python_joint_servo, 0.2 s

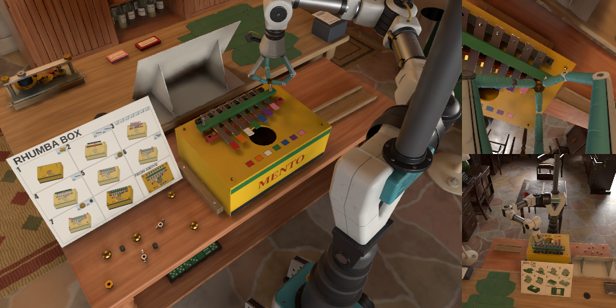R joints 101 50 -86 98 -88 98 -36, 539 -203 968, 4 -3 -100, -11 -99 3, 17, tips 0 -14 166, 13 7 167, -14 8 167. Torso joints 293. Base. Camera -116 549 1759, 49 -44 -76, -66 -75 0
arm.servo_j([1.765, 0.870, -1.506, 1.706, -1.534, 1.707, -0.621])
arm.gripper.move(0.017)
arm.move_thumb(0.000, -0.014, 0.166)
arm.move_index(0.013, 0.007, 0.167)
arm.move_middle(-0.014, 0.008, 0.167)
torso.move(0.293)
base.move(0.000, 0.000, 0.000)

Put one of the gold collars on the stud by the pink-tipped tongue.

arm.servo_j([1.752, 0.900, -1.513, 1.699, -1.556, 1.700, -0.662])
arm.gripper.move(0.002)
arm.move_thumb(0.000, -0.010, 0.164)
arm.move_index(0.005, 0.002, 0.162)
arm.move_middle(-0.006, 0.004, 0.163)
